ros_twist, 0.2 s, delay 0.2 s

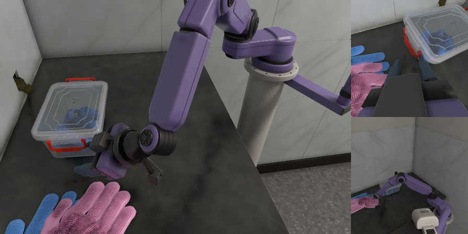R 613 34 45, 42 -68 -61, -71 -66 25, 50. Camera 680 451 495, -44 -62 -65, -83 56 2

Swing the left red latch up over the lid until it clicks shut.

twist: {linear: {x: 0.020, y: 0.037, z: 0.035}, angular: {x: 0.00, y: 0.00, z: 0.00}}
gripper: {position: 0.050}
